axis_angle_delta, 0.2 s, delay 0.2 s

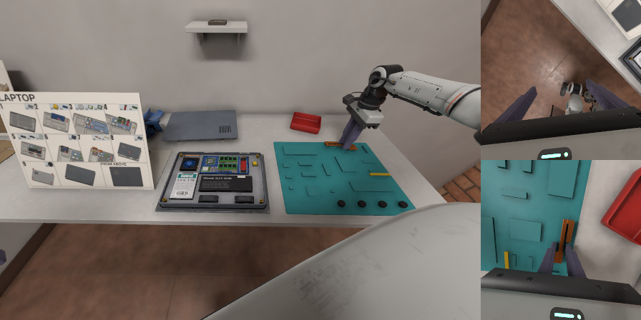R 436 -629 828, 0 0 -100, 91 -42 0, 24. L 320 340 997, 0 0 -100, 42 -91 0, 128. Base. Head -24 47. Camera 143 -32 1275, 62 -28 -73, -41 -91 0

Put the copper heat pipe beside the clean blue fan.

right position: 0.0 0.0 -0.1; rotation: 0.29 -0.96 0.00 0.1; gripper: 0.6
base: 0.0 0.0 0.0
